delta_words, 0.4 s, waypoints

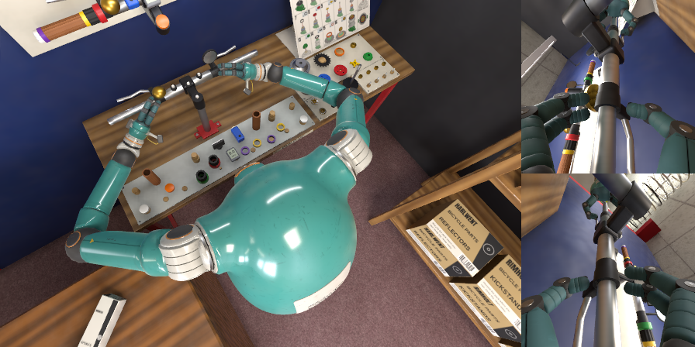R -139 746 664, -93 -28 -22, 36 -76 -55, 43, tips 0 -32 129, 12 28 131, -12 28 131. L -328 748 544, 48 -37 79, -31 78 55, 45, tips 0 32 130, 12 -31 131, -12 -31 131. Base. Camera 932, 3 94 35, 100 -3 0

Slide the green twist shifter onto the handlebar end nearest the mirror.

R right 7 down 3 near 2 tipnear 4 tipright 3 open 12t500495506i500508506m500509506 L right 0 open 1t500500500i500499500m500500500 B500500500
